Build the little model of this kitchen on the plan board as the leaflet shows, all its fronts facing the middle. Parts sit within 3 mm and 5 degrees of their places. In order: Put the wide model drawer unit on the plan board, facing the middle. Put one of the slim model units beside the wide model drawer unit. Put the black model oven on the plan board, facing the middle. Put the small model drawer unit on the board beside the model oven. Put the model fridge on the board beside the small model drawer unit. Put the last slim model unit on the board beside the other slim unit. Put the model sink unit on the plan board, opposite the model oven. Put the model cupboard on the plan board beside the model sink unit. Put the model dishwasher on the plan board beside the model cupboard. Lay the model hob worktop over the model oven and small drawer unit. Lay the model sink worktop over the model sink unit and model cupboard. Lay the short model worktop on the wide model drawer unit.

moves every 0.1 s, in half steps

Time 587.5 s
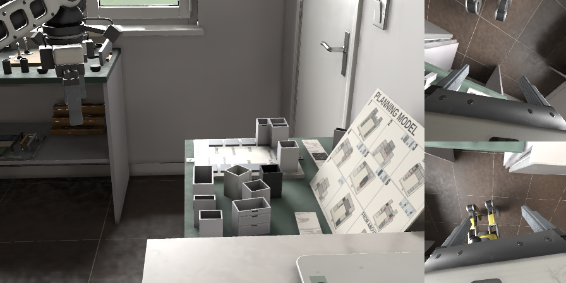C523 R437583475500600500533500406110e395555423 L416602565500600500467500594110e354560599

hold
B502500504
B506500514
B513500527
B519501540
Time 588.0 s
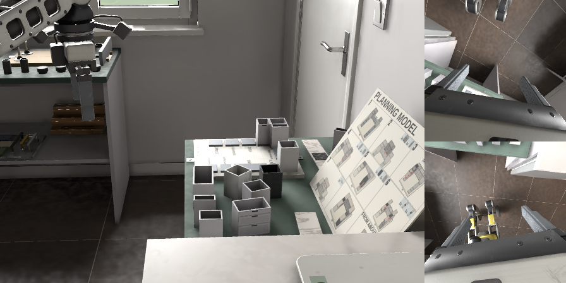C523 R442583482500600500539500408110e400555427 L416602571500600500462500592110e352560601

R503500503 L500502503 B524501551
R501500504 B528502560
B532502567
B534502572
B534502574
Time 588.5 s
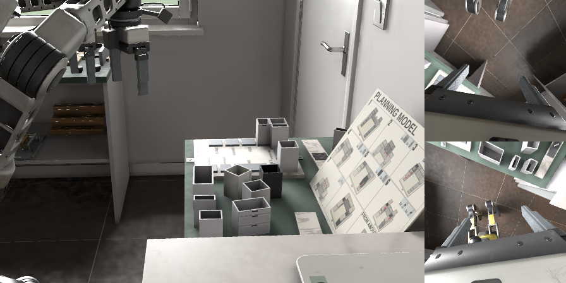C523 R457583514500600500558500418110e430555453 L412602595500600500442500582110e343560610

B534502573
B532502569
B529502563
B526502556
B521501546
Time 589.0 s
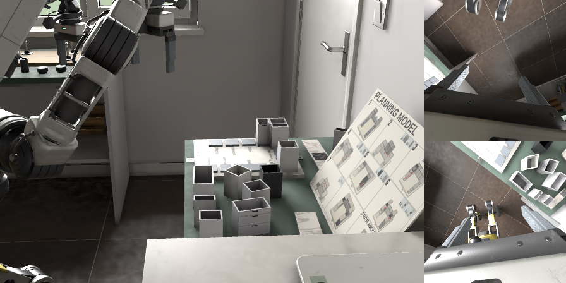C523 R465583556500600500578500437110e454555487 L400602622500600500422500563110e330560617

B515501533
R499500496 B509500520
L501498499
R501500496 B502500496
B505500487
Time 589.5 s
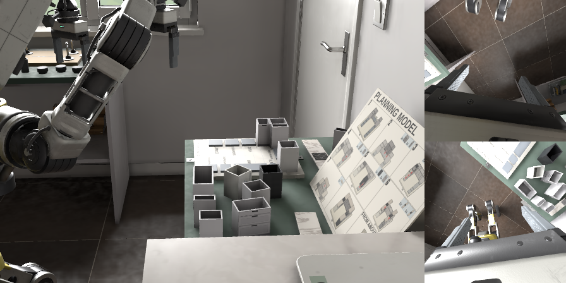C523 R466583563500600500580500440110e459555496 L398602626500600500420500560110e327560619

R501500501 B509500479
B513500472
R501500499 L501500499 B516499465
B519499458
B522499451
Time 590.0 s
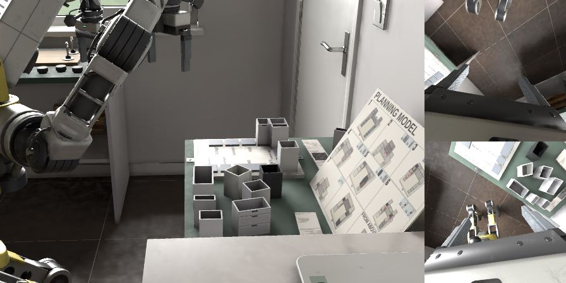C523 R475583555500600500572500430110e460555491 L417602627500600500428500570110e343560628

R500500500 B524499445
B527499439
L501500499 B529498434
B531498429
B532498426
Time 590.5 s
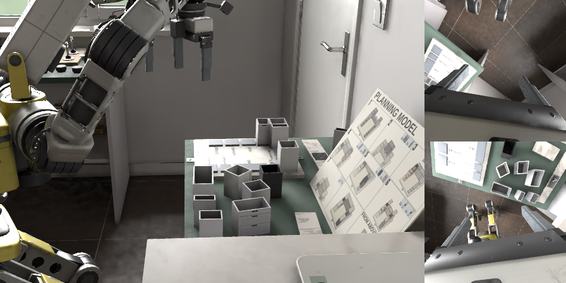C523 R489583540500600500555500416110e460555479 L447602623500600500446500584110e379560641

B533498423
B535497421
R500500497 B536497419
B536497418
B535497418
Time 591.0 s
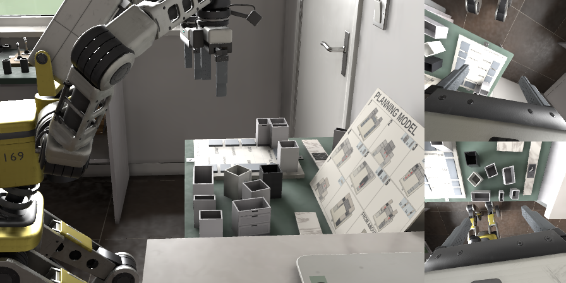C523 R502583512500600500524500403110e455555466 L490602604500600500477500597110e427560644

B534497420
B534498422
L500500500 B533498424
B532498427
R500500500 B530498431
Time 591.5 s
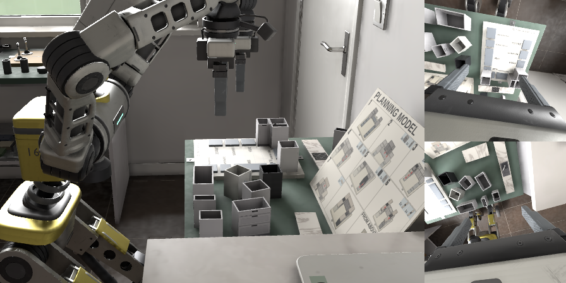C523 R505583485500600500494500400110e447555454 L521602576500600500506500600110e472560633

B528498435
B526498441
B523499447
B520499453
B517500460
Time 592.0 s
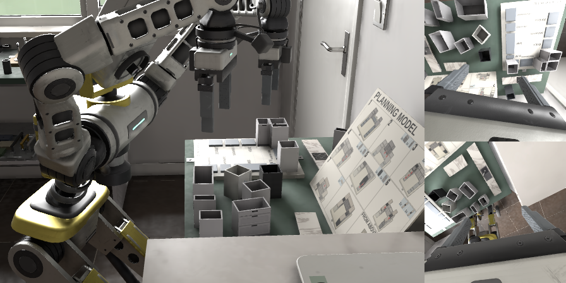C523 R502583466500600500474500404110e439555448 L537602552500600500526500596110e503560617

R500500500 B515500467
R501500501 L500500503 B511500475
R501500501 B508500483
R500500503 B504500491
hold
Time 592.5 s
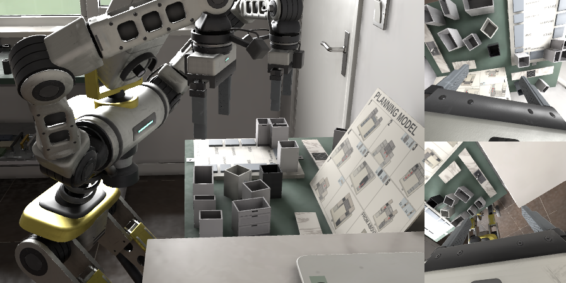C523 R501584460500600500467500406110e435555446 L541602543500600500533500594110e514560609

hold
L496518493500498500460
L493544479500492500460
L478576445500478500463
L462602413500466500500e512500433
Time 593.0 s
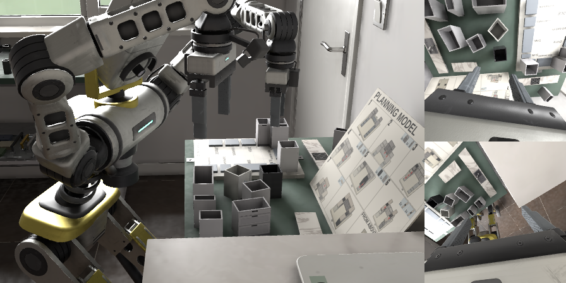C523 R501583460500600500467500406110e435555446 L537614535500600500522500598064e516561606

L452614389500458500500e507498404
L449610381500454500500e502506383
L447586379500452500500e492510376
L450556385497454500500e481512384
L462528410497466500500
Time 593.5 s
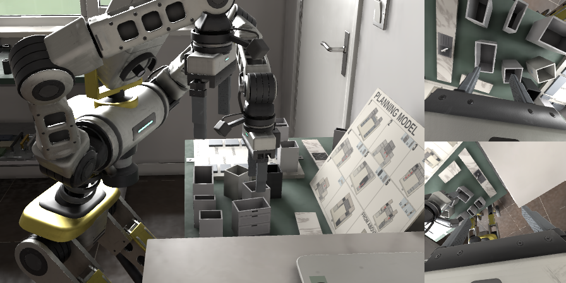C523 R501584460500600500467500406110e435555446 L524637504500600501481499598064e515563575

L477514444499478499500
R500500500 L490516473
L497522492
L499516499499500501500
L500506500
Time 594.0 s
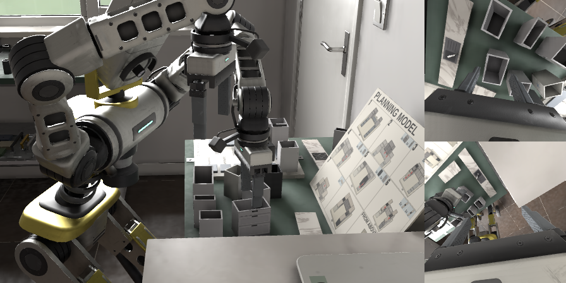C523 R501584460500600500467500406110e435555446 L522641499500600500474500597064e513565567

hold
hold
hold
L501506499
L501516499
L501534499
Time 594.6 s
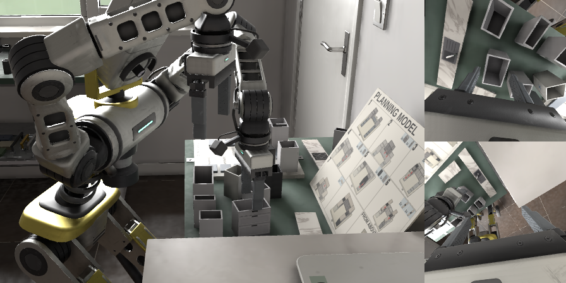C523 R501584460500600500467500406110e435555446 L522644499500600500474500597064e514566567

L500546500
L500538500
L499524499
L500510500
hold
